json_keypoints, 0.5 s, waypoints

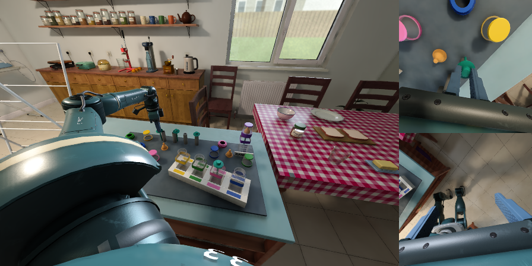R 393 -276 476, 0 0 -100, 0 -100 0, 110. L 363 682 100, 6 -3 -100, 51 86 1, 17. Base. Head 46 36. Camera 90 63 531, 56 58 -59, 72 -69 0
{"right": {"points": [392.6, -276.3, 596.0, 392.6, -211.2, 476.0, 392.5, -341.2, 475.9]}, "left": {"points": [356.6, 684.9, 220.3, 372.7, 697.8, 100.6, 353.8, 665.6, 100.4]}, "base": [0.0, 0.0, 0.000], "head": [0.805, 0.629]}

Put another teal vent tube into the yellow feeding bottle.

{"left": {"points": [356.8, 684.7, 271.2, 372.0, 696.2, 151.5, 354.8, 666.9, 151.3]}}
